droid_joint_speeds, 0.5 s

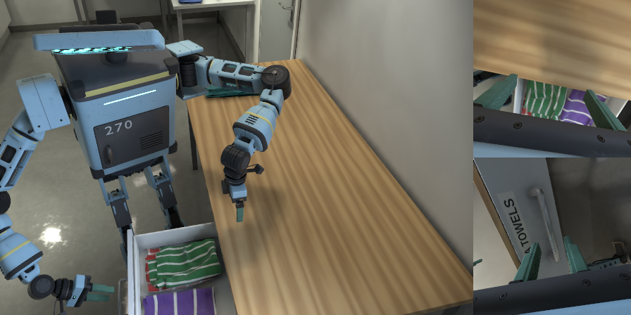R joints 33 50 -58 71 142 -43 -26, 395 -267 702, 27 82 -51, -16 -48 -86, 38. L joints 112 40 -116 106 -91 68 -43, 446 202 925, 0 1 -100, 95 -32 0, 108. Torso joints 488. Base. Camera 1227 -267 1893, -66 40 -64, 51 86 0

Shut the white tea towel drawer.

[0.00, -0.15, -0.02, -0.04, -0.08, 0.11, 0.03, 0.69, 0.00, 0.00, 0.00, 0.00, 0.00, 0.00, 0.00, 0.02, 0.000, 0.000, 0.000, 0.000]
